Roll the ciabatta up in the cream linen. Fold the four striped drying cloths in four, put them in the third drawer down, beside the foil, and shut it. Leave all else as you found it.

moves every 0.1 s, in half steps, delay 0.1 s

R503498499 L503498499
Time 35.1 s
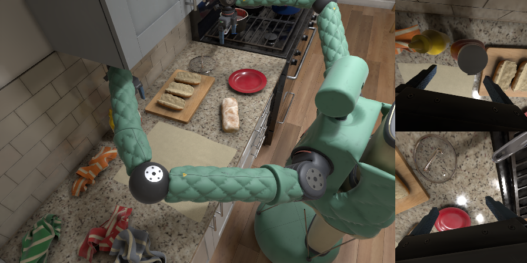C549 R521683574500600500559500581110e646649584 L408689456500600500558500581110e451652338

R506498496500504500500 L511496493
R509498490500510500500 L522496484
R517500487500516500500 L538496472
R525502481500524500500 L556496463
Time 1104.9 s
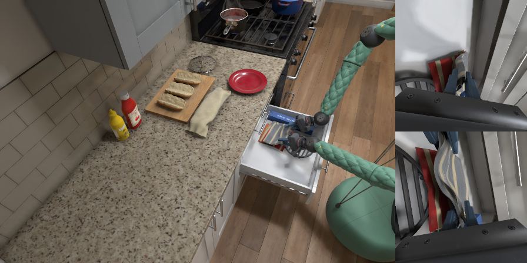C549 R611818521416552516453416526017e714691566 L596818495436553556466415541017e692735367

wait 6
R509496499 L506496494
R518494497500498500500 L514494490
R527492494 L522492484
R534488492 L526488479
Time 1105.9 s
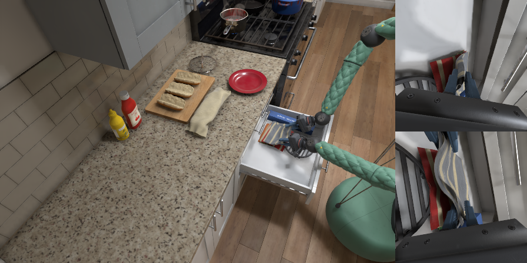C549 R613818521416552516453416526017e716690567 L598817493436553556466415541017e695735364

R541484490e514494515 L531484474
R543480491e513490517 L534482473501502498500
R535476488 L529478476
R530474491 L524476478500500500500
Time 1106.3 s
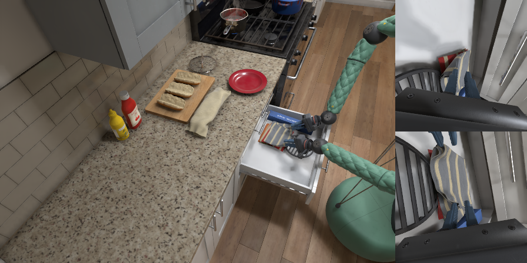C549 R623814519416552516452416526017e721688571 L606814487437553556466416541017e698735355

R521470492 L518472485
R514466494 L511468485
R512462495 L507464485
R510460495e500480519 L506460489
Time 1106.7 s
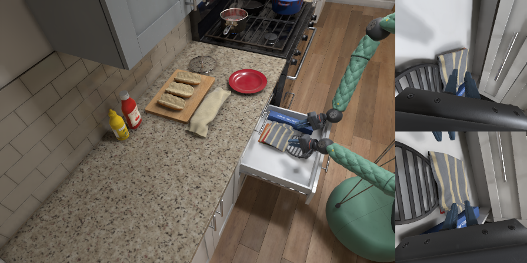C549 R627807518416552516452416526017e724685576 L609807484437553556466416541017e699734349

R508456494e498476518 L506456489
R506456496e504476520 L506454489e481492473
R505454497e504478520 L503452490e479494474
R503454497 L501454492e480496479
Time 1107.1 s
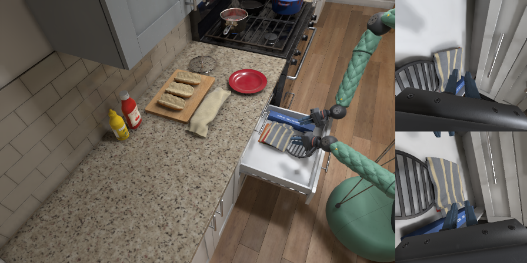C549 R628799517416552516452416526017e725680581 L609799482437553556466416541017e697732342

R503462497 L501460496e481496486
R501472498 L499470496
R501484498 L499484497
hold
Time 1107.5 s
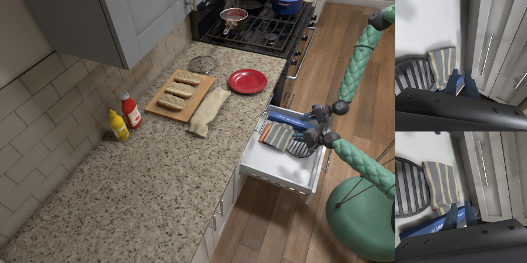C549 R628792517416552516452416526017e726677583 L609792482437553556466416541017e695732339

hold
hold
R500506500503500497513
R502518501504502493500
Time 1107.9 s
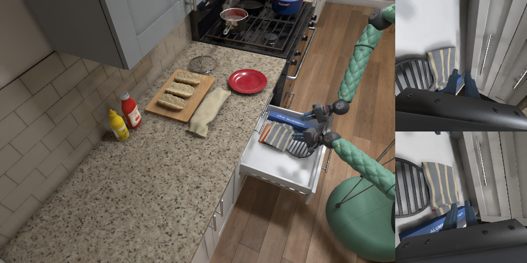C549 R629793517417553516452416525017e726677583 L609792482437553556466416541017e695732339

R504532501507506490500
R506544502509508484500e473518474
R503550503510508482500e465518470
R503550503510510482500e466522468
